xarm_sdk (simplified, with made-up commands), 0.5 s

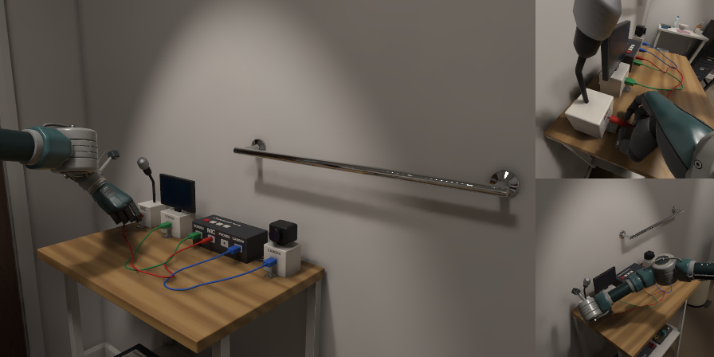R 658 -15 24, 46 -8 -89, -16 -99 0, 7, tips 17 31 106, 18 63 108, 6 44 69, -10 41 60, -22 39 54. Base. Camera -181 -1005 441, 83 52 -22, 53 -85 1
arm.set_servo_cartesian([658.1, -15.1, 24.0, 179.7, -27.5, -9.1])
arm.set_gripper_position(61)
arm.move_thumb(17.3, 31.5, 106.3)
arm.move_index(18.0, 63.0, 108.1)
arm.move_middle(6.3, 43.9, 68.5)
arm.move_ring(-9.9, 40.6, 59.9)
arm.move_little(-21.8, 39.5, 54.3)
base.move(0.0, 0.0, 0.0)

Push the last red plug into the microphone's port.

arm.set_servo_cartesian([651.9, -14.9, 23.8, 179.8, -28.2, -8.3])
arm.set_gripper_position(39)
arm.move_thumb(17.6, 34.2, 106.6)
arm.move_index(18.0, 60.0, 108.2)
arm.move_middle(6.3, 43.5, 73.7)
arm.move_ring(-10.1, 40.2, 66.2)
arm.move_little(-21.5, 39.5, 59.6)
base.move(-0.2, 0.0, 0.0)
